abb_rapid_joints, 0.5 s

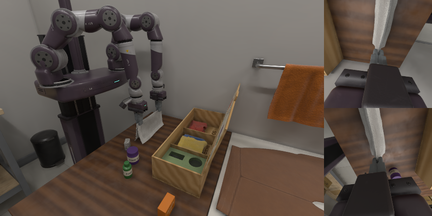R joints -42 38 34 99 -2 7 -47, 319 39 120, 3 2 -100, 100 1 3, 5. L joints 11 21 56 103 2 -2 -104, 321 240 119, 4 1 -100, -100 2 -3, 5. Torso joints 841. Base. Camera 793 -530 532, -46 79 -41, 87 50 -1
T_ROB_R: MoveAbsJ [-41.6,37.8,34.0,99.4,-2.0,6.6,-47.1], vmax, fine, tool0;
T_ROB_R: g_MoveTo 4.7;
T_ROB_L: MoveAbsJ [11.0,21.3,55.8,102.6,1.5,-1.9,-103.6], vmax, fine, tool0;
T_ROB_L: g_MoveTo 4.6;
Set_torso [840.6];
Set_base [0.0,0.0,0.0];

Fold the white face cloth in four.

T_ROB_R: MoveAbsJ [-41.8,35.3,35.4,99.4,-1.7,7.8,-47.2], vmax, fine, tool0;
T_ROB_R: g_MoveTo 0.0;
T_ROB_L: MoveAbsJ [11.0,21.3,52.7,106.1,2.5,-2.0,-104.6], vmax, fine, tool0;
T_ROB_L: g_MoveTo 3.3;
Set_torso [844.0];
Set_base [-0.1,0.1,0.0];
